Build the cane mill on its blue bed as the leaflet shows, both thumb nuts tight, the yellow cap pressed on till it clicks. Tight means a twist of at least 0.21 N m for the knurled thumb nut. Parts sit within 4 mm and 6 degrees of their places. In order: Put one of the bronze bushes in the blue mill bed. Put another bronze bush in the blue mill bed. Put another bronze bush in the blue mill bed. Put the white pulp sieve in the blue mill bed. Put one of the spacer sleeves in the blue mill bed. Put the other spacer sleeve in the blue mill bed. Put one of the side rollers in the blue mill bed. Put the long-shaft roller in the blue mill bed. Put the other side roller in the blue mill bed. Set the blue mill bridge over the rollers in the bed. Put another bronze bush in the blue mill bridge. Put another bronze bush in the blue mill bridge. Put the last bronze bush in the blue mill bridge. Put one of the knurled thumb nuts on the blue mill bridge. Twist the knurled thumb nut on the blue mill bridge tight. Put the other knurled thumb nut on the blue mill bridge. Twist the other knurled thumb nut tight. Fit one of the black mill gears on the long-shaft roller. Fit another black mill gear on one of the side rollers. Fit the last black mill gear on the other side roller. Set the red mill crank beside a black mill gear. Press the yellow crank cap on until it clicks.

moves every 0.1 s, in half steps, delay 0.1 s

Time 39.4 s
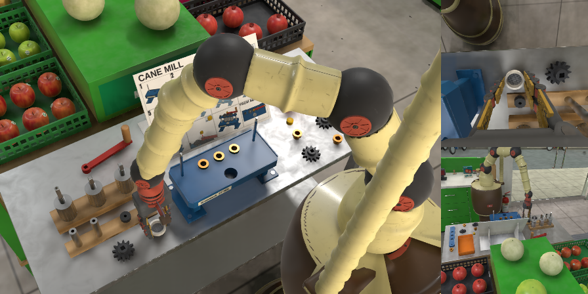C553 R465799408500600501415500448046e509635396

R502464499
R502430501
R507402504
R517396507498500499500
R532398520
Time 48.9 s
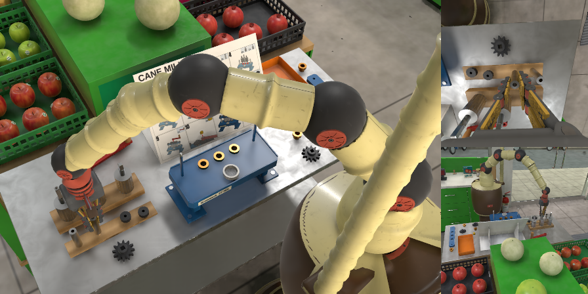C553 R423781404500600500415500448018e500640391

R557412534
R567420541
R573426543
R573428543
R571426542
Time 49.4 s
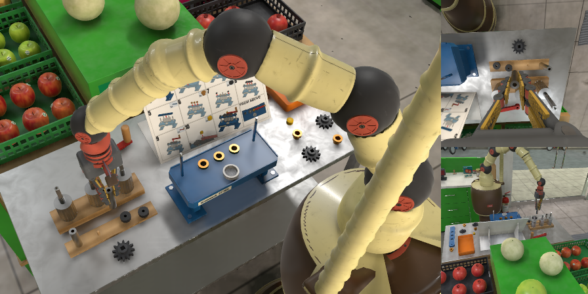C553 R438760413499600500415499448018e515619395

R571424542
R573424543
R575428543
R576436546
R581444549
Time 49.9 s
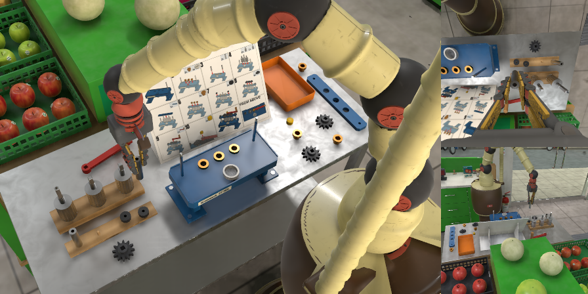C553 R456743423499600500415499448018e534603397

R586456553
R587470551
R571488542
R550502529
R526516516
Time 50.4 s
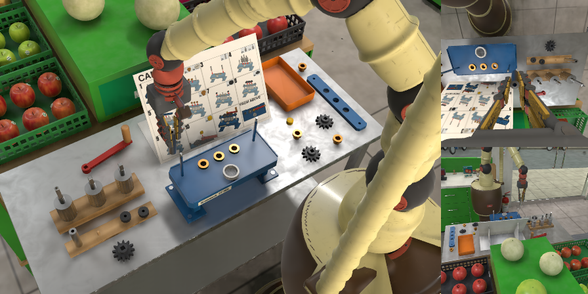C553 R479732437499600500415499448018e550595400

R513524506
R506518502
R504504499
hold
hold
